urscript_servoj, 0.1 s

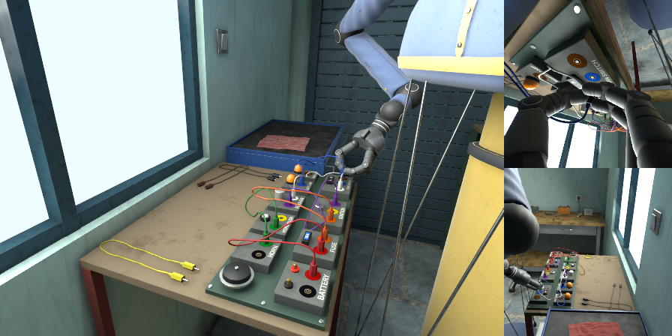R joints -4 74 -105 134 67 -21 -75, 189 -331 76, 65 21 -73, -43 89 -13, 0, tips 0 -11 160, 15 0 158, -15 16 163. Torso joints 929. Base. Camera 600 581 453, -10 -93 -36, -99 10 1
servoj([-0.0718, 1.2894, -1.8314, 2.3350, 1.1639, -0.3580, -1.3126])
rq_move(255)
set_thumb([0.000, -0.011, 0.160])
set_index([0.015, 0.000, 0.158])
set_middle([-0.015, 0.016, 0.163])
set_torso([0.929])
set_base([0.000, 0.000, 0.0000])

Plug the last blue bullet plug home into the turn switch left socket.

servoj([-0.0804, 1.2750, -1.8308, 2.3054, 1.1815, -0.3180, -1.3235])
set_thumb([0.000, 0.000, 0.152])
set_index([0.015, -0.003, 0.155])
set_middle([-0.015, 0.001, 0.156])
set_base([0.000, 0.000, -0.0002])
